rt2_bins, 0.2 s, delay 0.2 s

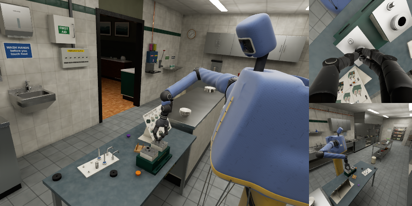R 557 -356 178, 9 7 -99, 84 54 11, 8, tips 0 -15 176, 15 14 178, -15 16 177. Base. Camera 250 842 921, 28 -90 -34, -94 -32 8

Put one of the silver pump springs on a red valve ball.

0 128 128 128 128 128 128 233 128 125 128 128 131 128 128 132 128 128 128 128
